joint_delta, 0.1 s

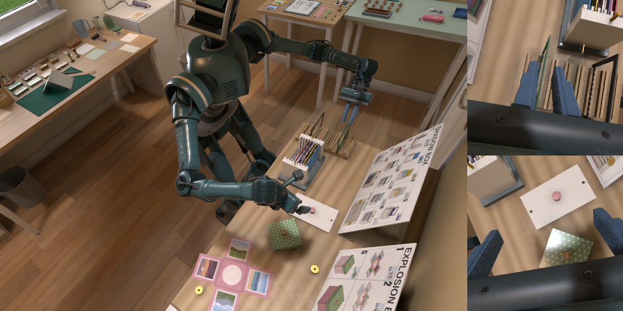R joints 52 47 -24 81 -92 100 -54, 529 -302 193, 14 56 -82, 97 -24 -1, 110. L joints 63 38 -51 84 -86 84 -53, 538 138 167, 4 -60 -80, -100 -1 -4, 18. Torso joints 396. Base. Camera 729 -748 1011, -44 46 -77, 81 58 -12

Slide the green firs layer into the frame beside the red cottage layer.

L495500498500497496498500 B500500500
